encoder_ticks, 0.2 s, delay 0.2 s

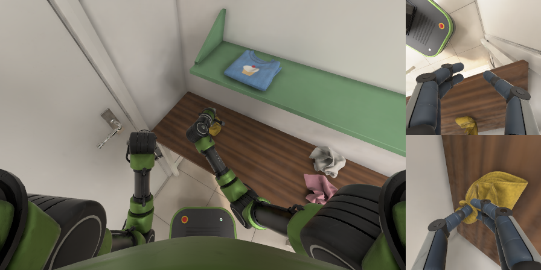R joints -35 9 103 -65 -66 -121, 611 -52 877, 56 -24 -79, -73 31 -61, 0, tips 0 -9 145, 12 3 147, -12 4 146. L joints -6 -10 140 -22 -92 -148, 412 227 877, 7 -4 -100, 83 55 4, 34, tips 0 26 145, 12 -25 146, -12 -25 146. Torso joints 540. Base. Camera 101 1 1531, 52 0 -85, 0 -100 0
1653,2152,3217,1311,1294,675,0,0,-9,145,12,3,147,-12,4,146,1985,1929,3645,1795,996,363,34,0,26,145,12,-25,146,-12,-25,146,540,0,0,2048

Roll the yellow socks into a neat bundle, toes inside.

1596,2128,3183,1170,1254,794,0,0,13,132,12,-16,137,-12,-13,137,1985,1929,3645,1795,996,363,34,0,27,145,12,-25,146,-12,-25,146,540,0,0,2048
